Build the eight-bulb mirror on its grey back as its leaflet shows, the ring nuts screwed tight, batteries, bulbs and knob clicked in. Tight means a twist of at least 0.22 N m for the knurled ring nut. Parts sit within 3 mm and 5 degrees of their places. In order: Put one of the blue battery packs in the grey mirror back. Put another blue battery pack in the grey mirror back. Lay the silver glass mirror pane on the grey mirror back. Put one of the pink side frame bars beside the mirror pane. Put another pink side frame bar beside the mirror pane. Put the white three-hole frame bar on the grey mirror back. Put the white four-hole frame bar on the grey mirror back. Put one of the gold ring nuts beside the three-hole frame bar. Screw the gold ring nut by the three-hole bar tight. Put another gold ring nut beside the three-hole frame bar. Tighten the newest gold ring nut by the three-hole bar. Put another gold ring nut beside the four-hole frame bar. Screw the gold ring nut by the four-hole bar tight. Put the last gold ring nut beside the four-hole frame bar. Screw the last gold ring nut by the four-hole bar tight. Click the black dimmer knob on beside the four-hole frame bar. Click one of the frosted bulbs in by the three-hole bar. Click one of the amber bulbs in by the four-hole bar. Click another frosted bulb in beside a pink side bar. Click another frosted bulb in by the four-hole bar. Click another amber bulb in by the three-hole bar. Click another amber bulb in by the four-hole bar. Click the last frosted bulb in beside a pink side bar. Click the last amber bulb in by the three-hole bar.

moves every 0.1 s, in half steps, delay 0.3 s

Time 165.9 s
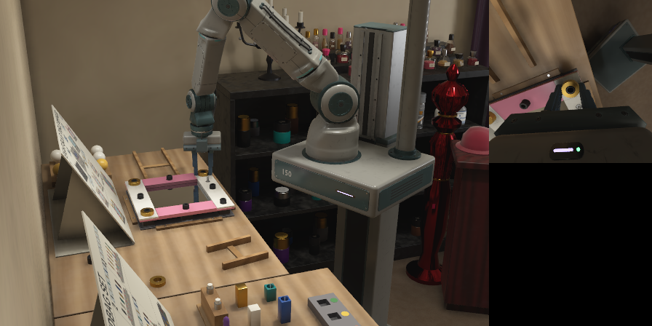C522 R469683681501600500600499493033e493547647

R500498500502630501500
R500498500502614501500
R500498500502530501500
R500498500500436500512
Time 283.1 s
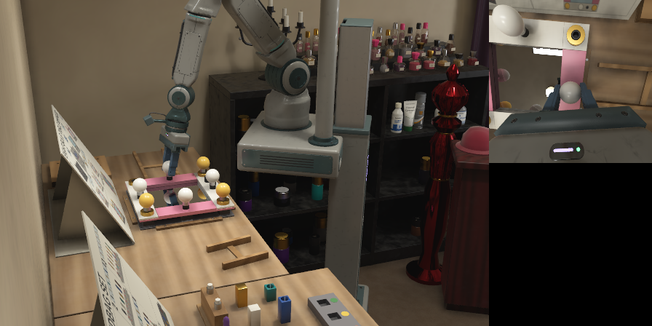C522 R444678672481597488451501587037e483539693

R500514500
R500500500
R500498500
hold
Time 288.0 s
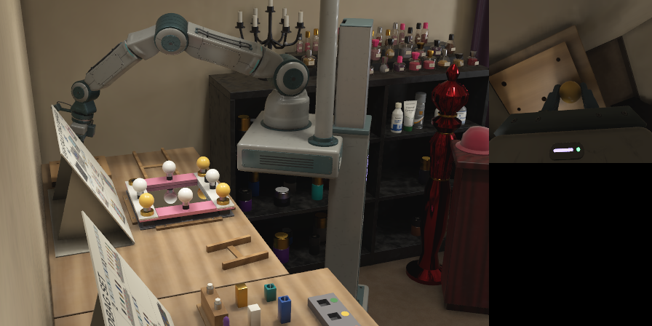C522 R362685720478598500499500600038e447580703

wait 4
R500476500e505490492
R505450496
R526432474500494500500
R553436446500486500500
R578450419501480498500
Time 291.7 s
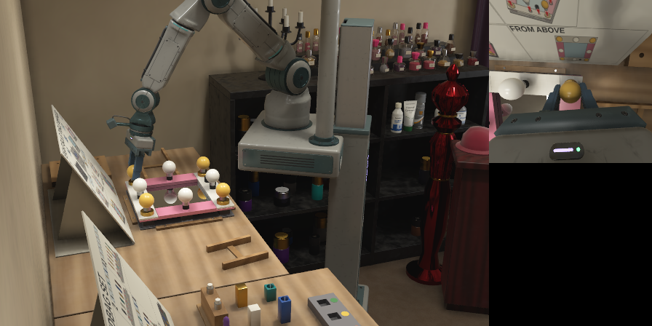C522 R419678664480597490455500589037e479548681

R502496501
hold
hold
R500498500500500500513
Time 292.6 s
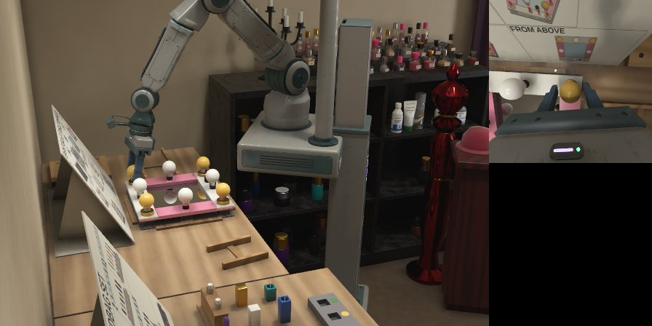C522 R420677664481598490455500589050e479548681

R500500500
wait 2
R500466500
R503430499501500498500
R519406493504496493500
R539408484507490485500e569462489
R558414473510486480500e570466490
R569420466513484480500
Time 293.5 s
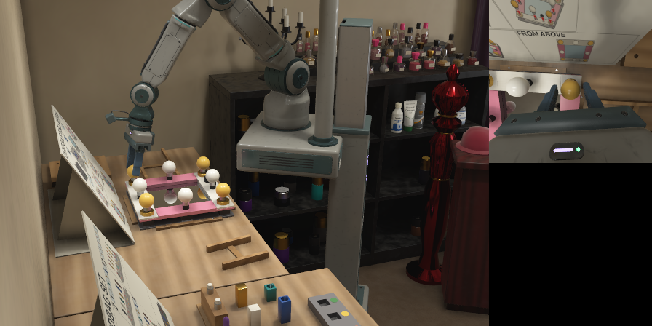C522 R420671664481598490455500589050e483545681

R573432468512486481500
R565446473511488483500
R540470483
hold
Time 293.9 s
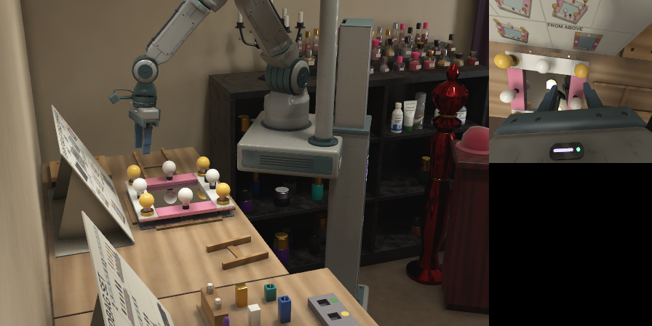C522 R430654659493600495447500585050e497537680

hold
hold
hold
hold
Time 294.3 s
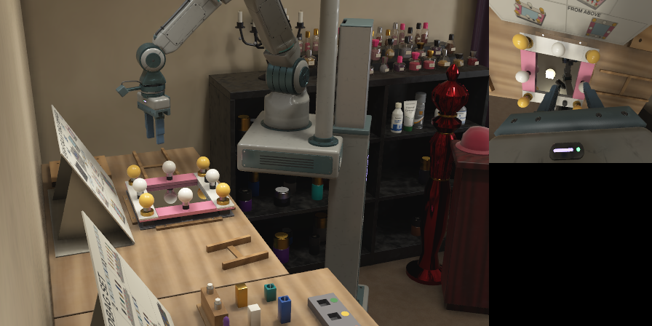C522 R439646656500600500443500582050e503534681

R500500500
hold
hold
hold
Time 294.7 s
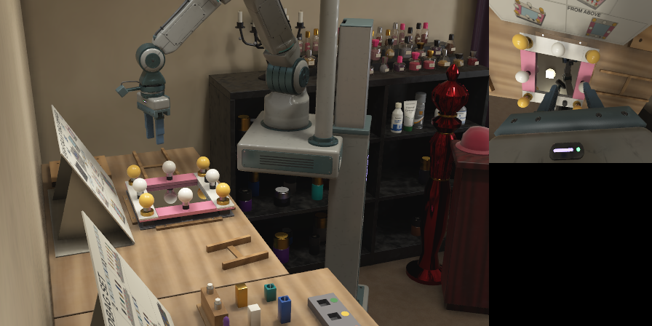C522 R439646656501600500443500582050e503534681

hold
hold
hold
hold
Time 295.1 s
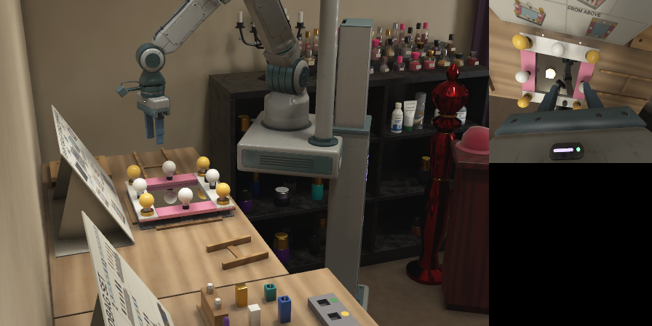C522 R439646656501600500443500582050e503534681

done
